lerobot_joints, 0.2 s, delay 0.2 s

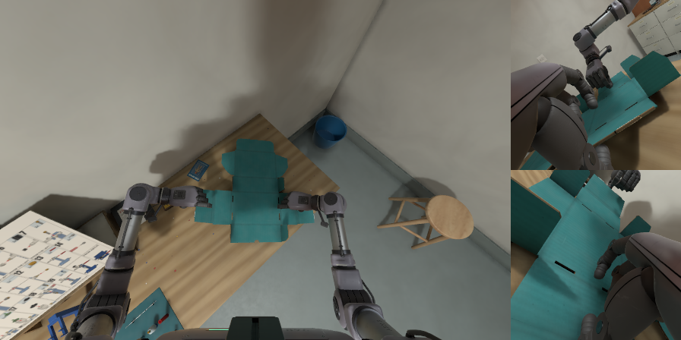R joints -5 8 95 66 -82 -86, 357 -141 13, 6 35 -93, 13 93 36, 27, tips 16 17 108, 24 76 109, 5 44 74, -11 40 66, -27 37 60. L joints -6 28 107 91 -87 -78, 348 206 119, 1 -44 -90, -1 90 -44, 28, tips 16 -17 108, 24 -76 109, 5 -44 74, -11 -40 67, -27 -37 60. Torso joints 684. Base. Head 0 69. Camera 216 0 851, 36 0 -93, 0 -100 0
{"right_j1.pos": -5.4, "right_j2.pos": 8.5, "right_j3.pos": 94.8, "right_j4.pos": 66.1, "right_j5.pos": -82.0, "right_j6.pos": -86.2, "right_grip.pos": 29, "right_thumb_x.pos": 15.7, "right_thumb_y.pos": 17.3, "right_thumb_z.pos": 108.1, "right_index_x.pos": 23.6, "right_index_y.pos": 75.9, "right_index_z.pos": 109.3, "right_middle_x.pos": 5.0, "right_middle_y.pos": 43.7, "right_middle_z.pos": 73.9, "right_ring_x.pos": -11.3, "right_ring_y.pos": 40.1, "right_ring_z.pos": 66.1, "right_little_x.pos": -27.0, "right_little_y.pos": 37.4, "right_little_z.pos": 59.6, "left_j1.pos": -5.8, "left_j2.pos": 28.4, "left_j3.pos": 106.6, "left_j4.pos": 90.7, "left_j5.pos": -86.5, "left_j6.pos": -78.4, "left_grip.pos": 29, "left_thumb_x.pos": 15.7, "left_thumb_y.pos": -16.7, "left_thumb_z.pos": 107.8, "left_index_x.pos": 23.6, "left_index_y.pos": -76.0, "left_index_z.pos": 109.5, "left_middle_x.pos": 5.0, "left_middle_y.pos": -43.9, "left_middle_z.pos": 73.8, "left_ring_x.pos": -11.3, "left_ring_y.pos": -40.3, "left_ring_z.pos": 66.5, "left_little_x.pos": -27.0, "left_little_y.pos": -37.5, "left_little_z.pos": 59.7, "t1.pos": 683.7, "forward.pos": 0.0, "left.pos": 0.0, "turn_left.pos": 0.0, "pan.pos": 0.1, "tilt.pos": 68.8}

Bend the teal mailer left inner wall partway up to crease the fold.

{"right_j1.pos": -5.5, "right_j2.pos": 8.9, "right_j3.pos": 93.4, "right_j4.pos": 67.8, "right_j5.pos": -81.5, "right_j6.pos": -87.4, "right_grip.pos": 33, "right_thumb_x.pos": 16.7, "right_thumb_y.pos": 13.6, "right_thumb_z.pos": 109.0, "right_index_x.pos": 23.5, "right_index_y.pos": 76.0, "right_index_z.pos": 109.3, "right_middle_x.pos": 5.0, "right_middle_y.pos": 43.7, "right_middle_z.pos": 73.8, "right_ring_x.pos": -11.3, "right_ring_y.pos": 40.1, "right_ring_z.pos": 66.9, "right_little_x.pos": -27.0, "right_little_y.pos": 37.4, "right_little_z.pos": 60.4, "left_j1.pos": -4.6, "left_j2.pos": 28.8, "left_j3.pos": 98.0, "left_j4.pos": 101.1, "left_j5.pos": -86.5, "left_j6.pos": -86.4, "left_grip.pos": 29, "left_thumb_x.pos": 15.5, "left_thumb_y.pos": -16.7, "left_thumb_z.pos": 108.8, "left_index_x.pos": 23.6, "left_index_y.pos": -75.9, "left_index_z.pos": 109.4, "left_middle_x.pos": 5.0, "left_middle_y.pos": -43.9, "left_middle_z.pos": 73.7, "left_ring_x.pos": -11.3, "left_ring_y.pos": -40.3, "left_ring_z.pos": 66.6, "left_little_x.pos": -26.7, "left_little_y.pos": -37.5, "left_little_z.pos": 59.7, "t1.pos": 683.2, "forward.pos": 0.0, "left.pos": -0.1, "turn_left.pos": 0.0, "pan.pos": 0.0, "tilt.pos": 68.8}
